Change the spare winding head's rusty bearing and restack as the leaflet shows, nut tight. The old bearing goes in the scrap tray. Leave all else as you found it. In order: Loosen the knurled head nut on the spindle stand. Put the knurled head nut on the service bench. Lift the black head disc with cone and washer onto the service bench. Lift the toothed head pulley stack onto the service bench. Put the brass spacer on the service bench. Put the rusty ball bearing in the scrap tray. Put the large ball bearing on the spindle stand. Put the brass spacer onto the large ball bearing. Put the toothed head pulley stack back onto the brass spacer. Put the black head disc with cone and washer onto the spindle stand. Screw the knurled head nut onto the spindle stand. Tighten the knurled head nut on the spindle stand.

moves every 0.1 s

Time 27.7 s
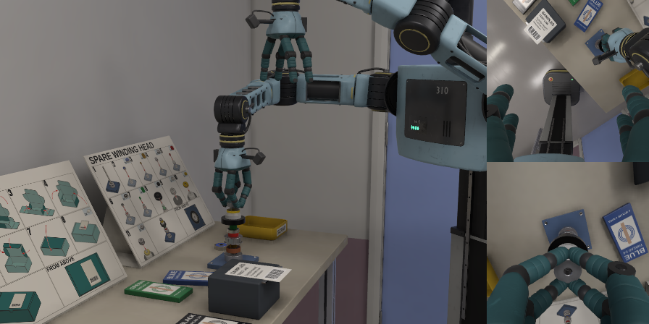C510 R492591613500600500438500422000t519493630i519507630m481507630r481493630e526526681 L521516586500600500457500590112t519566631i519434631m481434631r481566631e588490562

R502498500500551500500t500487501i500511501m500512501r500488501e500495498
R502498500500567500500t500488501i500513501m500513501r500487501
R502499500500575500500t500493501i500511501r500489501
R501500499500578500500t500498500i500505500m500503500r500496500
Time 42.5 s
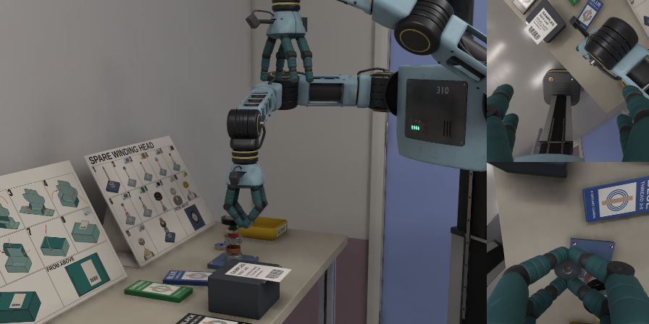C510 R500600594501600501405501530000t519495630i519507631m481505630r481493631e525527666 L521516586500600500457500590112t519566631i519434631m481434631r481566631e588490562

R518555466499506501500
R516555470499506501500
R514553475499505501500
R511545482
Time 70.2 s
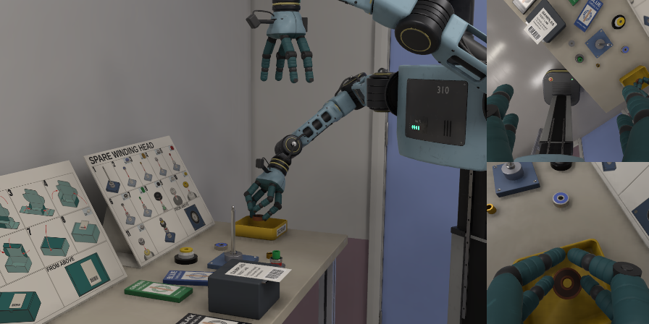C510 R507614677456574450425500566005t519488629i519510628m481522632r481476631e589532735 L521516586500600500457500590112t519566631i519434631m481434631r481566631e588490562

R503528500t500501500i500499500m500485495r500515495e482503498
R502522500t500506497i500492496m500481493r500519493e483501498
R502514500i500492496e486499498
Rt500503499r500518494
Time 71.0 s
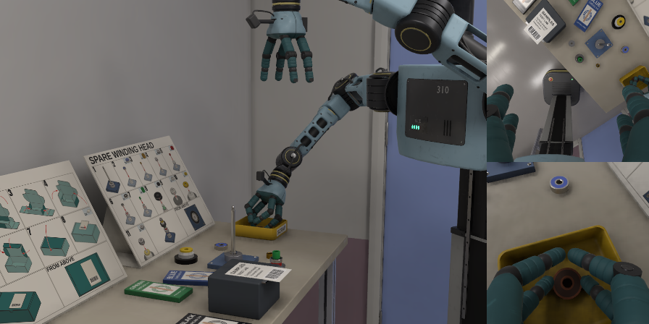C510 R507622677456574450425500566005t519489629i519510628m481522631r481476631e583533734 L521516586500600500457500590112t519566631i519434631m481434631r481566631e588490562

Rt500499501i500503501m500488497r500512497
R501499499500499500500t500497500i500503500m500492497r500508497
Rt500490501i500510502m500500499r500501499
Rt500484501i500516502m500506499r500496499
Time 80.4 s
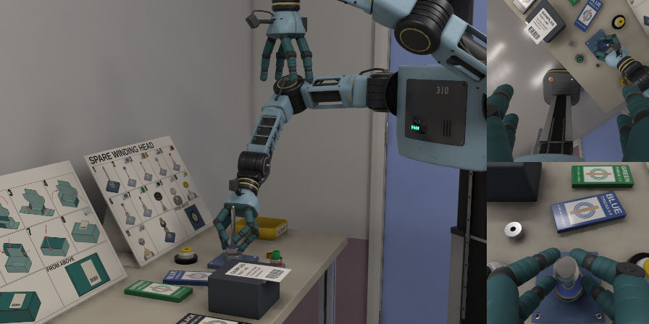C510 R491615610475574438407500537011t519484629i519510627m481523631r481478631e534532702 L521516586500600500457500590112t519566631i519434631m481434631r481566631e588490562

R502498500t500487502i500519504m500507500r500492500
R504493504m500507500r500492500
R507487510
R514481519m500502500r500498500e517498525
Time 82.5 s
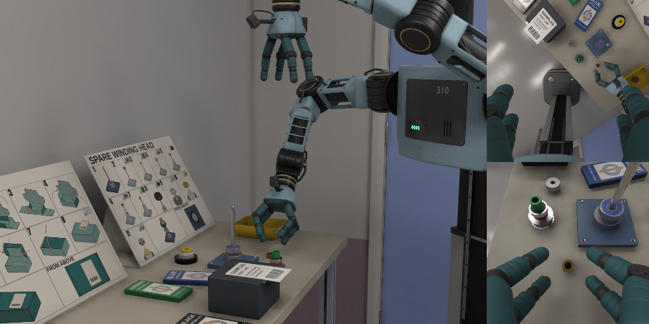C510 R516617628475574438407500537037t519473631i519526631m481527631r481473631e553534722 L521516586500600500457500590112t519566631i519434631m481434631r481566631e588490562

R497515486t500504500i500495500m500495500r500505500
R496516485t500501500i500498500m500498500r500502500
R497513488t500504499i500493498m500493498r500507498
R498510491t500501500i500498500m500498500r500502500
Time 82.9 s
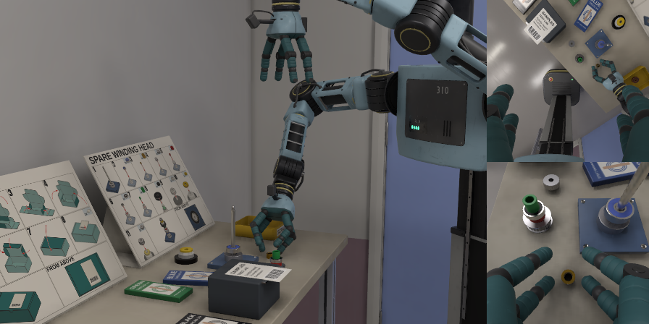C510 R514622624476575438407500537030t519476631i519522631m481523631r481477631e548537717 L521516586500600500457500590112t519566631i519434631m481434631r481566631e588490562

Rt500504499i500493498m500493498r500506498
R501502497t500500501i500499500m500500501r500500501
Rt500504499i500494499m500495499r500505499
Rt500499501i500504501m500503501r500498501
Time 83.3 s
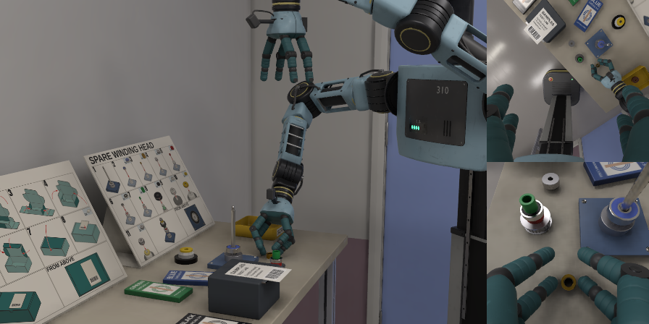C510 R514623623475574438407500537023t519479631i519518630m481519630r481481630e546538716 L521515586500600500457500590112t519566631i519434631m481434631r481566631e588490562

Ri500504501
hold
Rt500511500i500492501m500491501r500509501
Rt500503499i500496499m500496499r500504499
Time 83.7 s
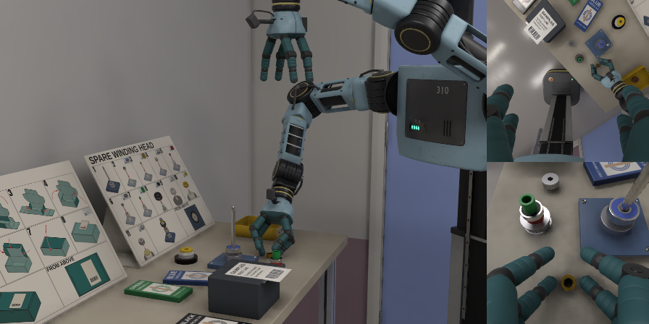C510 R514623623475574438407500537024t519480631i519520631m481520631r481480631e546538716 L521516586500600500457500590112t519566631i519434631m481434631r481566631e588490562

Rt500504500i500497500m500497500r500503500
Rt500505500i500495500m500499500r500501500
Rt500504501i500497501m500501501r500499501
Rt500505500i500496500m500501500
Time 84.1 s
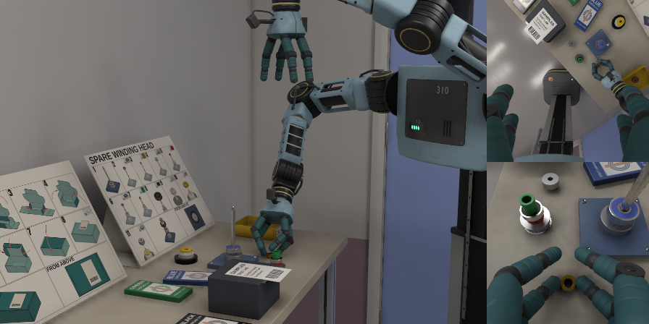C510 R514623623475574438407500537010t519487631i519514631m481517631r481484631e546538716 L521516586500600500457500590112t519566631i519434631m481434631r481566631e588490562

R501495499t500501499i500499499m500498499r500502499
R501487499t500505498i500494497m500491497r500509497
R498474497t500507497i500489496m500486496r500514495
R493460495t500500501i500499501m500497501r500504501
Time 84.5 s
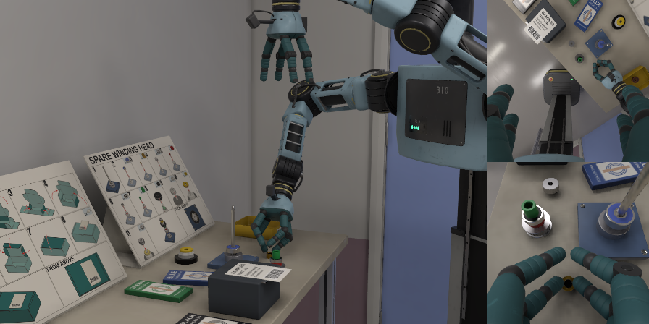C510 R513620622475574438407500537001t519492630i519509629m481511629r481490629e547536717 L521516586500600500457500590112t519566631i519434631m481434631r481566631e588490562

R487449491i500504502r500498502
R483443489t500500501i500501501m500501501r500499501
R480442486t500499500i500502501m500501501r500499501
R476443484
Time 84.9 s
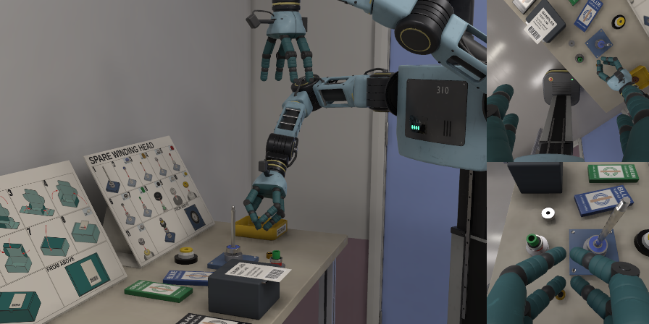C510 R508603620475575438407500538002t519491631i519510630m481510630r481490630e549532719 L521516586500600500457500590112t519566631i519434631m481434631r481566631e588490562

R471447481
R466452479
R466462479
R470475481
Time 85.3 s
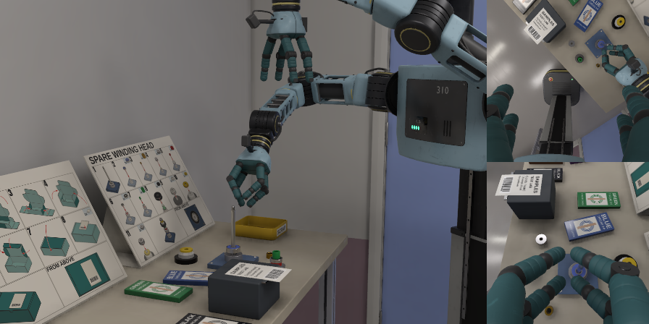C510 R497587614476575438407500537004t519490631i519510631m481511631r481490631e544528714 L521516586500600500457500590112t519566631i519434631m481434631r481566631e588490562

R478487486
R488494491
hold
hold
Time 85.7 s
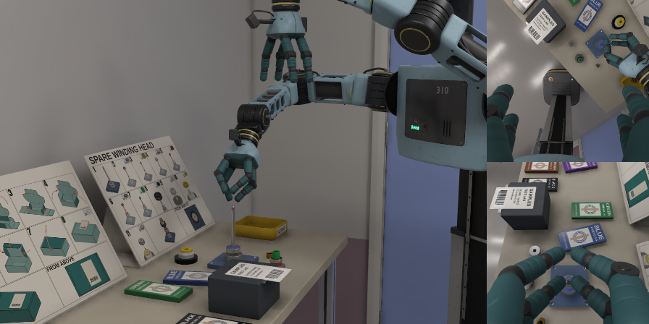C510 R491584610476575438407500537004t519490631i519510631m481511631r481490631e540527710 L521516586500600500457500590112t519566631i519434631m481434631r481566631e588490562

R501499500
hold
R503500501t500493500i500507500m500506500r500493500
R509504505t500482500i500518500m500517500r500482500
R518510511
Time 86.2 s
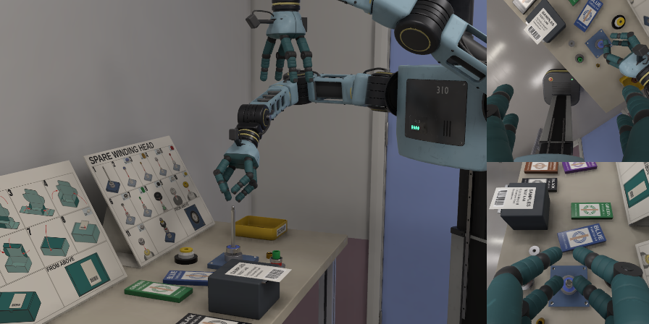C510 R491584610475574438407500537010t519487631i519513631m481513631r481487631e541528711 L521516586500600500457500590112t519566631i519434631m481434631r481566631e588490562

R529520520i500512500
R539529527t500496500
R543539530
R542547530
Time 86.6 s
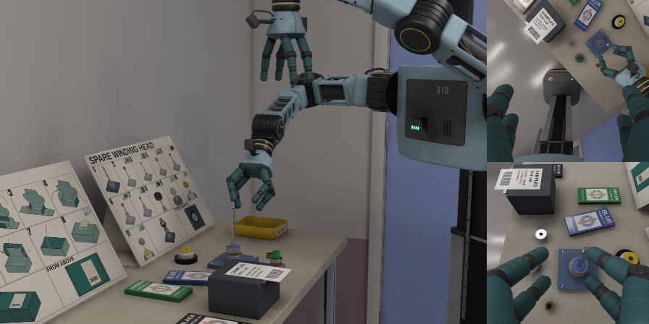C510 R502593618475574438407500538039t519472631i519527631m481527631r481472631e548531718 L521516586500600500457500590112t519566631i519434631m481434631r481566631e588490562

R539553526
R534556523
R529549518
R522538514
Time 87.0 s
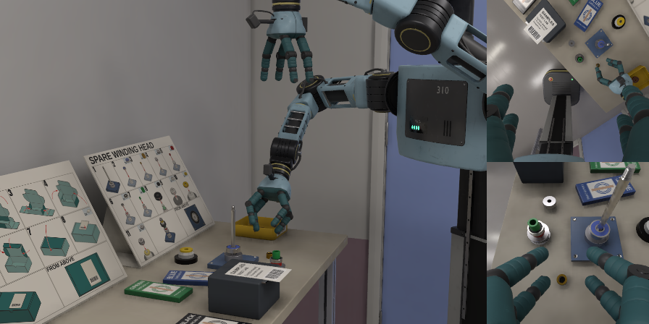C510 R513610626475574438407500537039t519472631i519528631m481528631r481472631e554534722 L521516586500600500457500590112t519566631i519434631m481434631r481566631e588490562

R515523509
hold
hold
hold
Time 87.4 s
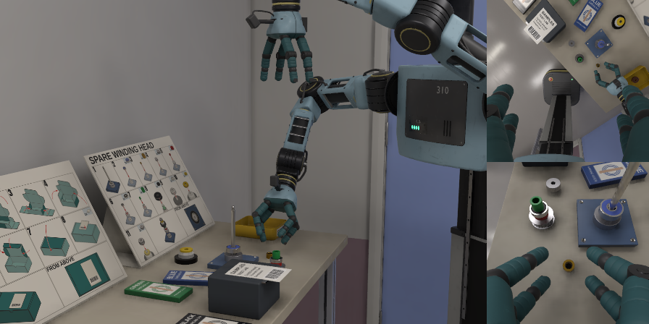C510 R516616629475574438407500537039t519472631i519528631m481528631r481472631e554534723 L521516586500600500457500590112t519566631i519434631m481434631r481566631e588490562

hold
hold
R499506494t500505500i500495500m500495500r500505500
R496512489501500500500
R495516485i500495500m500495500r500505500e478505482
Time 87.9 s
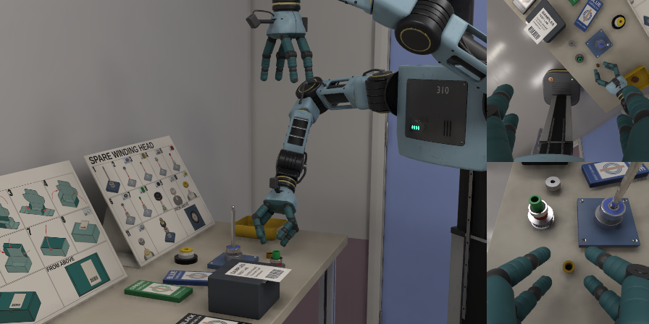C510 R516618627475575438407500537033t519475631i519525631m481525631r481475631e552535721 L521515586500600500457500590112t519566631i519434631m481434631r481566631e588490562

R495516485t500501500i500498500r500502500e479505482
R497513488t500504499i500493498m500493498r500507498
R499510491t500502499i500497499m500497499r500503499
Rt500505499i500493498m500493498r500508498
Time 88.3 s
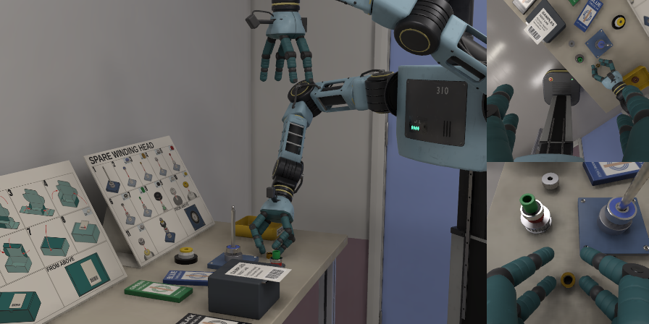C510 R514623623475575439407500537025t519479630i519520630m481520630r481480630e547537716 L521516586500600500457500590112t519566631i519434631m481434631r481566631e588490562

R501502497t500500501i500499500m500499500r500501500
Rt500503500i500495499m500494499r500505499
Rt500498501i500504501m500504501r500496501
hold
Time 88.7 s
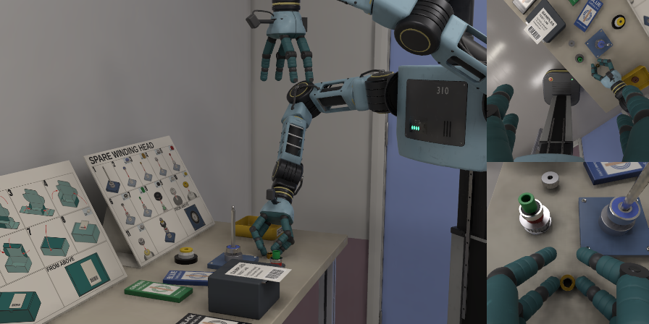C510 R514623623475575439407500537021t519480631i519518630m481517630r481482630e546537716 L521516586500600500457500590112t519566631i519434631m481434631r481566631e588490562

Ri500505502
Rt500510500i500492501m500493501r500509501
Rt500502500i500497500m500497500r500503500
Rt500506498i500491497m500491498r500509498
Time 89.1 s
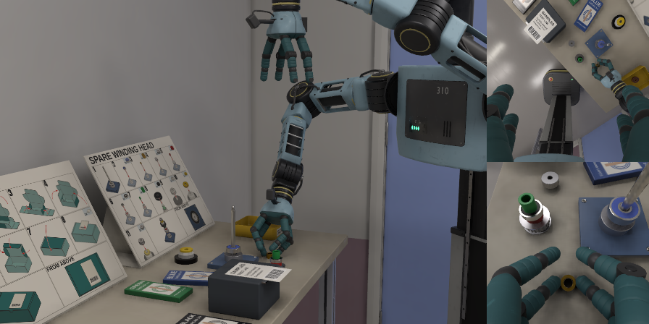C510 R514623623475575439407500537016t519484631i519516631m481517631r481484631e546537716 L521516586500600500457500590112t519566631i519434631m481434631r481566631e588490562

Rt500505500i500495500m500495500r500505500
Rt500504500i500496500m500501500r500499500
hold
Ri500501500m500497499r500503499
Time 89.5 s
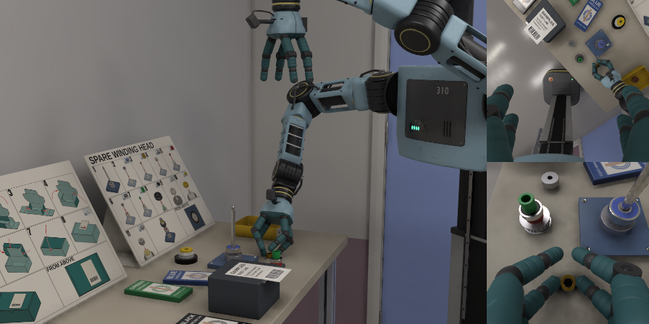C510 R514623623475575439407500537008t519488631i519512630m481517631r481484631e546537716 L521516586500600500457500590112t519566631i519434631m481434631r481566631e588490562

Rt500503498i500496498m500491497r500509497
Rt500506497i500490496m500486495r500514495
Rt500507497i500489495m500486495r500514495
Ri500492497
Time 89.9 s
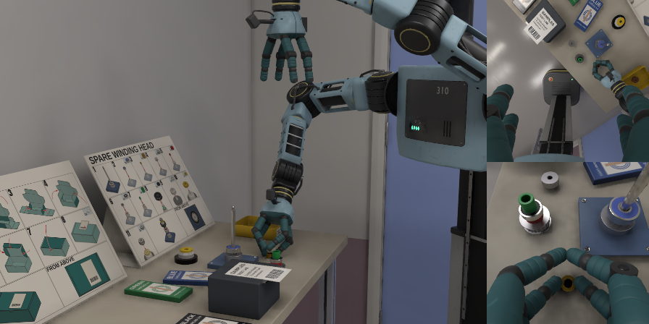C510 R514623623475575439407500537000t519493628i519505628m481514630r481486631e546537716 L521516586500600500457500590112t519566631i519434631m481434631r481566631e588490562

hold
Rt500497502i500504502m500495499r500505499
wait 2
R501491499t500501499i500499499m500491497r500509497
R500481499t500505498i500493497m500486495r500514495
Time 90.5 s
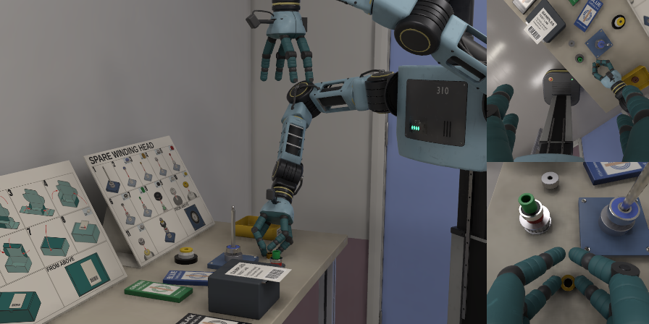C510 R514623623475575439407500537002t519490630i519509629m481515631r481485631e546537716 L521516586500600500457500590112t519566631i519434631m481434631r481566631e588490562

R495466496
R490454493
R485445489t500499500i500499500m500491497r500509497
R481442487t500497501i500504501m500495498r500505498
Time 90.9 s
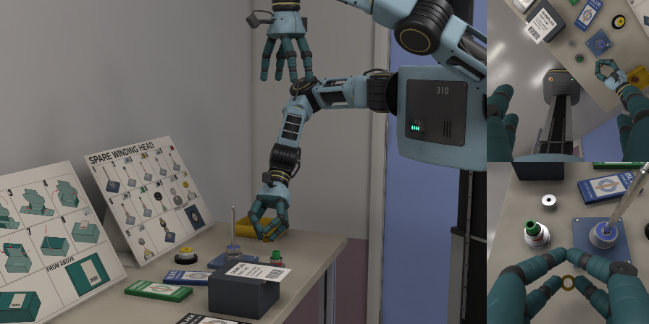C510 R510610621475575439407500538000t519492629i519506628m481514631r481486631e548533718 L521516586500600500457500590112t519566631i519434631m481434631r481566631e588490562

R477442485
R473444483t500499500i500501500m500493497r500507497
R469450481t500503498i500495498m500488495r500512495
R466456478t500505498i500493497m500486495r500514495e481486481
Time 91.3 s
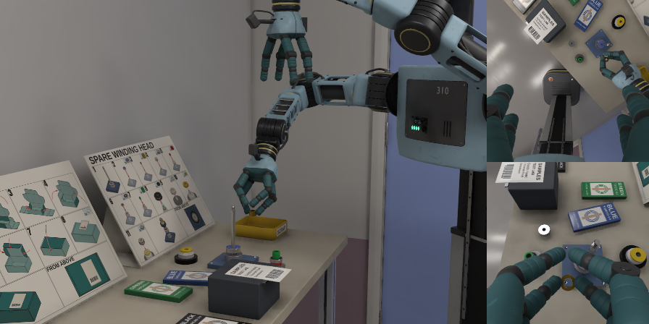C510 R502592616475575439407500537001t519491629i519508628m481514631r481485631e546529716 L521516586500600500457500590112t519566631i519434631m481434631r481566631e588490562

R468469480m500487495r500514495e480488478
R473481483e483489480
R483491489t500497501i500504501m500496498r500505498
hold
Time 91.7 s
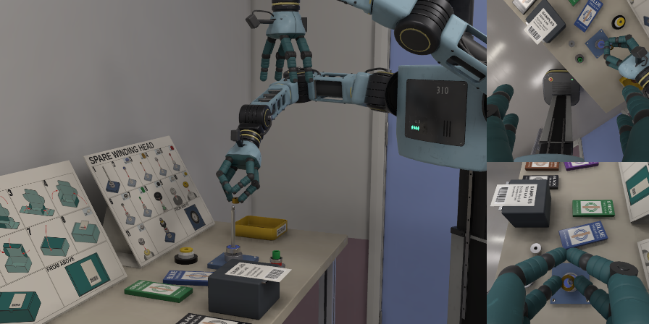C510 R492585610476575439407500537000t519492629i519506628m481514631r481486631e540526710 L521516586500600500457500590112t519566631i519434631m481434631r481566631e588490562

Rt500497501
Rt500501500i500498500m500490497r500510497
Rt500505498i500493497m500486495r500514494
hold
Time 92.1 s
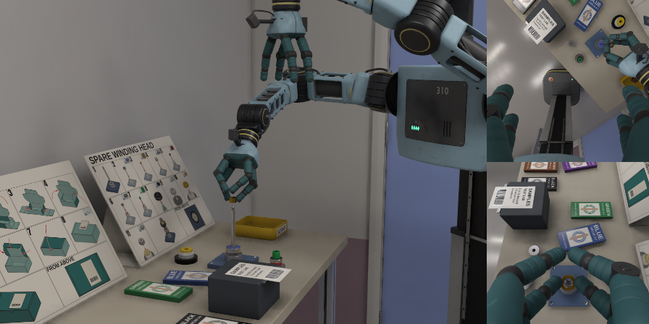C510 R491584610475575439407500537000t519491629i519507628m481515631r481486631e540525710 L521515586500600500457500590112t519566631i519434631m481434631r481566631e588490562

Ri500495498r500513495
R501500499t500499500i500500501m500491497r500509497
R501502499t500497502i500504502m500495499r500504499
R501505499
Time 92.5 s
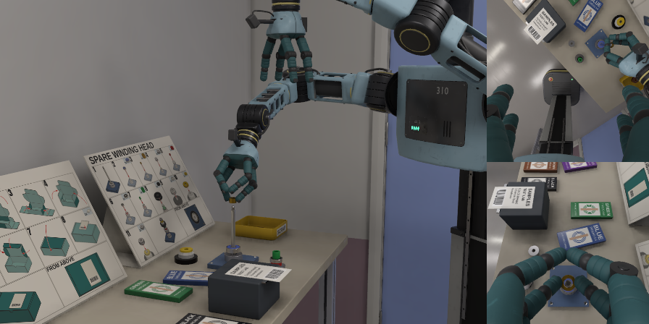C510 R491585610475575439407500537000t519491629i519506628m481515631r481486631e540526710 L521516586500600500457500590112t519566631i519434631m481434631r481566631e588490562

R502508499t500499500i500501500m500493497r500507497
R502512499t500504498i500495498m500488495r500512495
R502516500t500505498i500493497m500486495r500514495
R502524500r500513495
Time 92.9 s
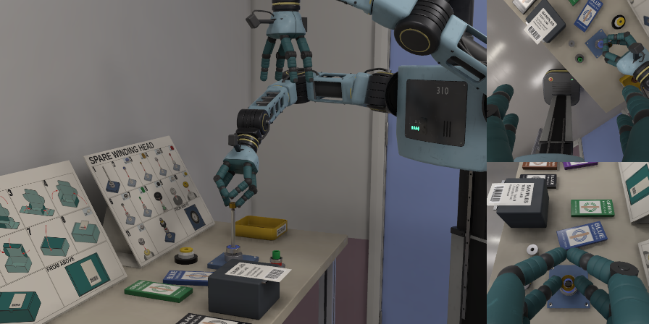C510 R491588610475575439407500537000t519492629i519506628m481515631r481486631e539526709 L521516586500600500457500590112t519566631i519434631m481434631r481566631e588490562

R502535500m500487495
R502543500t500497501i500504501m500495498r500505498
R502547500
R502543500
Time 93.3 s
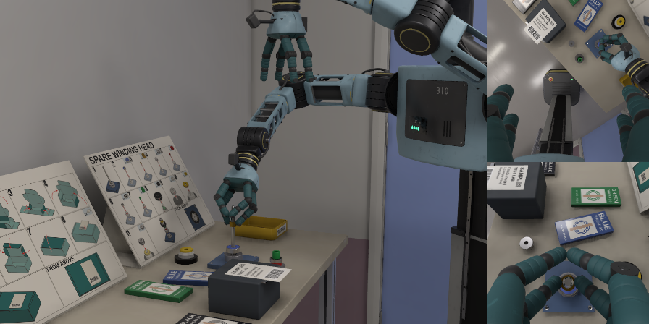C510 R491601610476575438407500537001t519491629i519508629m481515631r481485631e537530706 L521516586500600500457500590112t519566631i519434631m481434631r481566631e588490562

R502535500t500501499i500498499m500490496r500510496
R502525500t500505498i500493497m500486495r500514495
R502517499
R502510500
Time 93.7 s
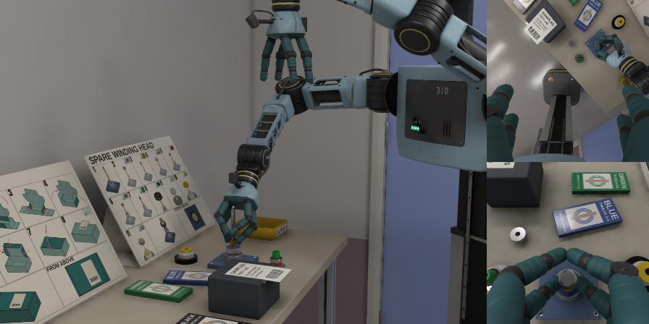C510 R491611610476575438407500537000t519493629i519506628m481514631r481486631e536533704 L521516586500600500457500590112t519566631i519434631m481434631r481566631e588490562

Rt500499500i500499500m500491496r500509496
Rt500497501i500504502m500495498r500505498
hold
R501500499t500499501i500501501m500493498r500507498
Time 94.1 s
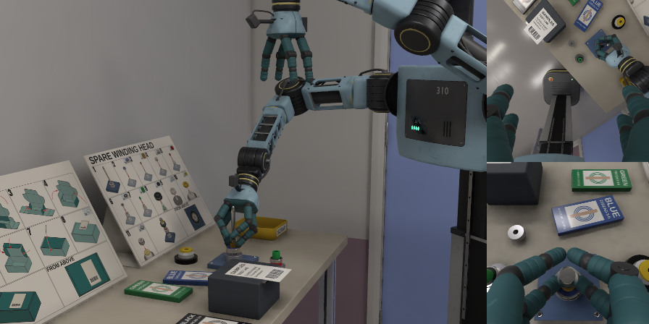C510 R491612610475575439407500537001t519490629i519508629m481515631r481485631e536534703 L521515586500600500457500590112t519566631i519434631m481434631r481566631e588490562

Rt500503499i500495498m500488496r500512496
Rt500505498i500493497m500486495r500514495
hold
Rt500502499i500496498m500487495r500513495
Rt500495501i500505501m500496498r500505497
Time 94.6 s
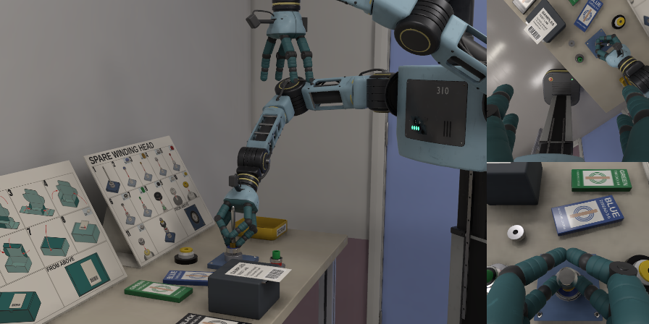C510 R491612610475575439407500537000t519492629i519505628m481514631r481486631e535534703 L521516586500600500457500590112t519566631i519434631m481434631r481566631e588490562

Rt500481503i500520503m500511500r500489500
Rt500472502i500531503m500522500r500478500
R502498500t500475501i500528502m500524500r500476500
R504491504m500517500r500483500
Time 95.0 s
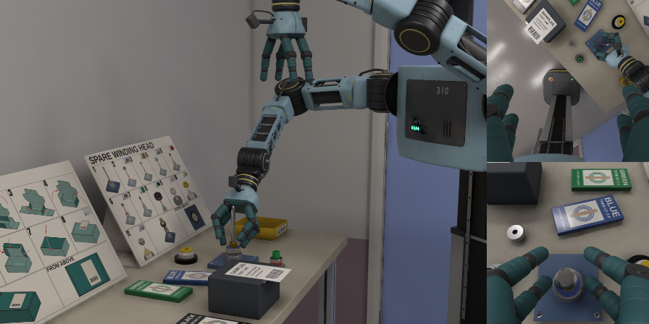C510 R491612610475575439407500537045t519468631i519529631m481530631r481470631e535534703 L521516586500600500457500590112t519566631i519434631m481434631r481566631e588490562

R507482508502500500500m500508500r500492500e506491510
R510466509507500498500r500498500e506483512
R514452507512500495500
R519443500518500493500
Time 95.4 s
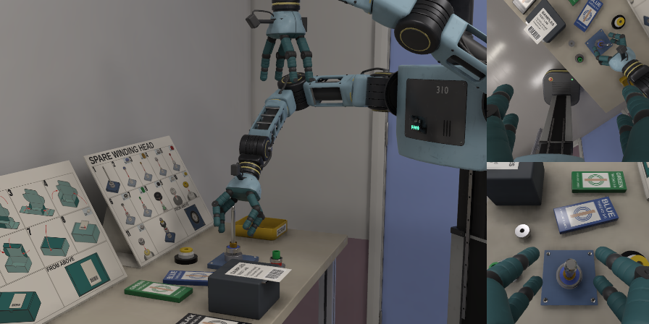C510 R493604613477579443407500538059t519462631i519537631m481538631r481462631e538529707 L521515586500600500457500590112t519566631i519434631m481434631r481566631e588490562

R525443493522500491500
R532458485524500491500
R537479479524499491500
R539506475525499490500e475480443
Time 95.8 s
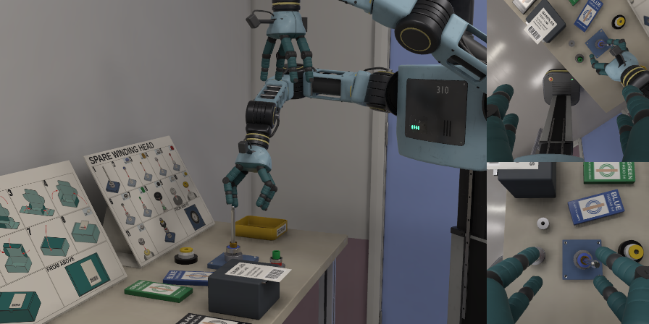C510 R502590610485592463407500538059t519462631i519537631m481538631r481462631e534522700 L521516586500600500457500590112t519566631i519434631m481434631r481566631e588490562

R538528474526500490500e474490431
R535543475525500490500e478499429
R531550478522500492500
R523545484517500494500
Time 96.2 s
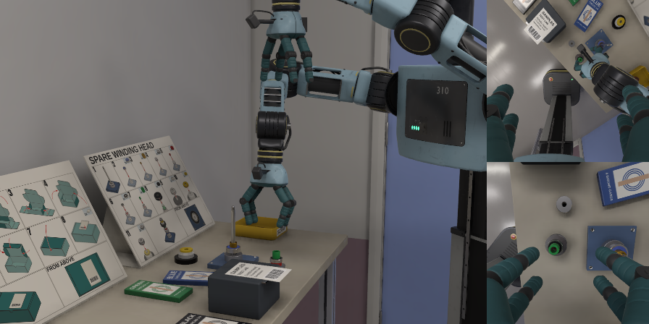C510 R513602602496599490407500537059t519462631i519537631m481538631r481462631e526520679 L521516586500600500457500590112t519566631i519434631m481434631r481566631e588490562

R517536489511500496500
R510522494506500498500
hold
hold
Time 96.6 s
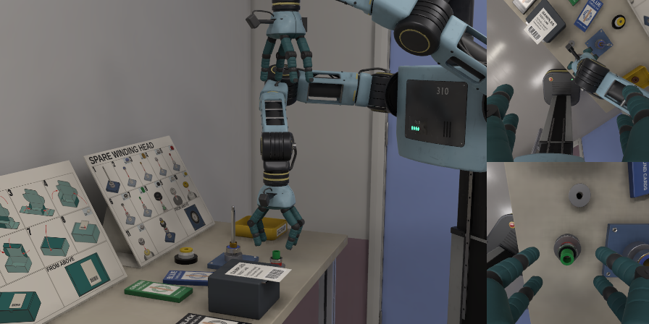C510 R517611600500600500407500537059t519462631i519537631m481538631r481462631e525524669 L521516586500600500457500590112t519566631i519434631m481434631r481566631e588491563

hold
hold
R501507499t500505500i500495500m500495500r500505500
R501515499
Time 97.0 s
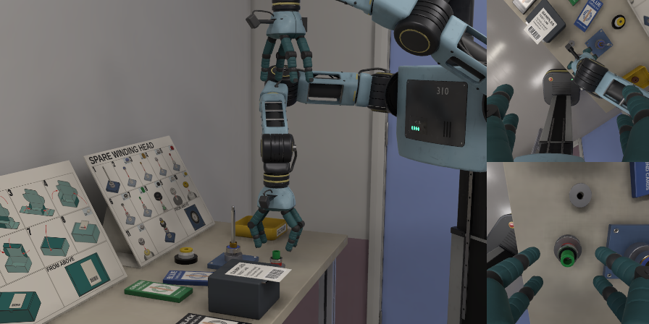C510 R517612600500600500407500537055t519464631i519536631m481536631r481464631e525524669 L521516586500600500457500590112t519566631i519434631m481434631r481566631e588491563

R502526500t500505500i500495500m500495500r500505500
R502532500t500505500i500495500m500495500r500505500
R502531500t500505500i500495500m500495500r500505500
R502525500t500505500i500495500m500495500r500505500
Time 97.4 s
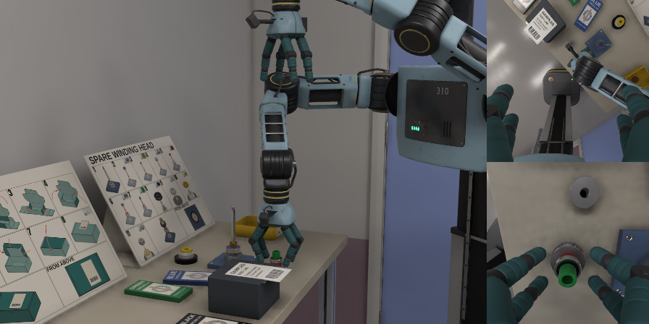C510 R517622600500600500407500537044t519470631i519530631m481531631r481469631e525529666 L521516586500600500457500590112t519566631i519434631m481434631r481566631e588491563

R502517500t500505500i500495500m500495500r500505500
R501511500t500505500i500495500m500495500r500505500
R501507500t500505500i500495500m500495500r500505500
Rt500505500i500495500m500495500r500505500
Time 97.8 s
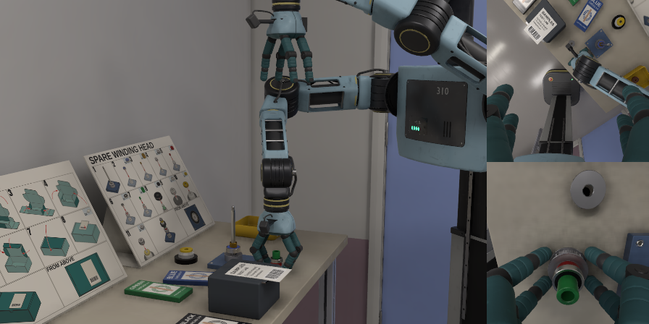C510 R517626600500600500407500537033t519476631i519525631m481525631r481475631e525532665 L521516586500600500457500590112t519566631i519434631m481434631r481566631e588491563

Rt500504500i500495500m500495500r500505500
Rt500504500i500495500m500495500r500505500
Rt500504500i500495500m500495500r500505500
Rt500504500i500495500m500495500r500505500
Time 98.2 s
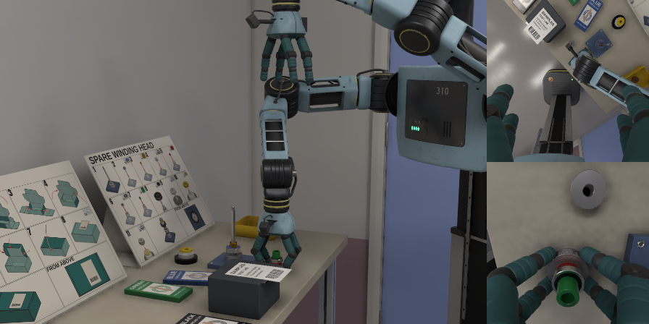C510 R517626600500600500407500537023t519480631i519520631m481520631r481480631e525532665 L521516586500600500457500590112t519566631i519434631m481434631r481566631e588491563

Rt500499500i500499500m500495500r500505500
Rt500504499i500493498m500493498r500507498
Rt500508497i500486495m500486495r500514495
Rt500514495i500480492m500481492r500520492
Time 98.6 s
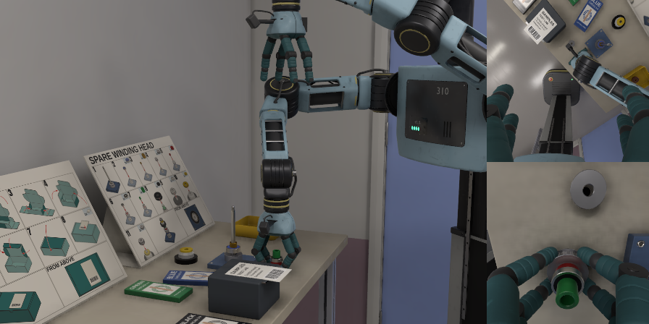C510 R517626600500600500407500537018t519483630i519517630m481517631r481482631e525532665 L521516586500600500457500590112t519566631i519434631m481434631r481566631e588491563

R501494500t500508497i500488496m500488495r500513495
R501485500i500491497m500491496
R498470501i500492497r500509496
R493456504r500510496
